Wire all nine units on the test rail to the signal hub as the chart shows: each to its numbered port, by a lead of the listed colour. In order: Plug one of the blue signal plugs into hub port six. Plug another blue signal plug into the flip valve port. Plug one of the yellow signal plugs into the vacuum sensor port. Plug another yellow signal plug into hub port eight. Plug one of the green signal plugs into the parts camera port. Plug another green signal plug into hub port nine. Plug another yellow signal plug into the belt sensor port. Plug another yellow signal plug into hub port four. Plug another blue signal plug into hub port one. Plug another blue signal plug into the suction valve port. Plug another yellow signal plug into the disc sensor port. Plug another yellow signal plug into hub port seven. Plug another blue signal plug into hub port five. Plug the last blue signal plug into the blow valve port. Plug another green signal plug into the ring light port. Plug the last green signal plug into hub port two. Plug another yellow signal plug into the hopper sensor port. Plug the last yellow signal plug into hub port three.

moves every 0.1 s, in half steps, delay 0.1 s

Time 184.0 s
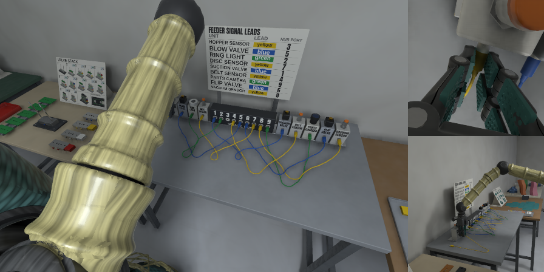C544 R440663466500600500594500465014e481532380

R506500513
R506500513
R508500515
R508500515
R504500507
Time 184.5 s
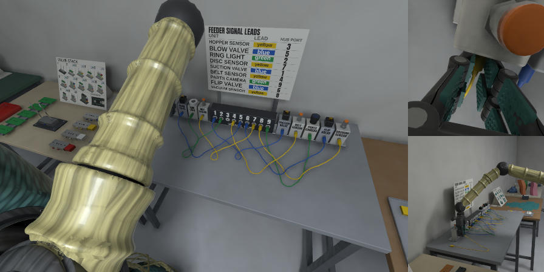C544 R441663468500600499594500465014e481533380

R501500501
R501500499
hold
hold
R501498499499500499515
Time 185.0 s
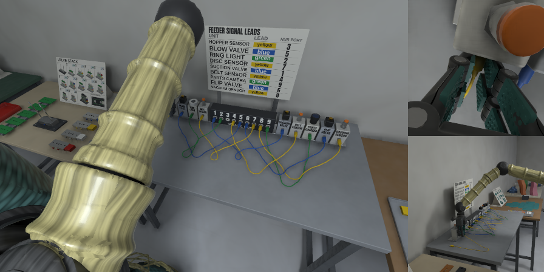C544 R441663468500600500594500465014e481533380

R501498499499500499508
hold
hold
R496492498
R492466491
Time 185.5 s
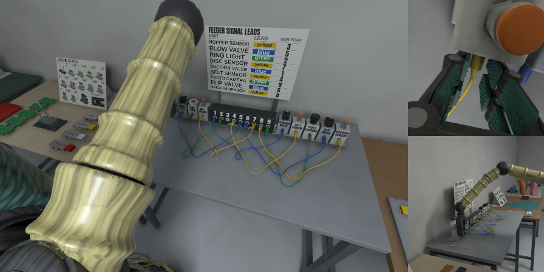C544 R441663468500600500594500465022e481533380

R478448490500498500520
R445452504501492501500e479482500
R415474522500488500500e457510515
R408492542499486499500e438534523
R418500552500486500500
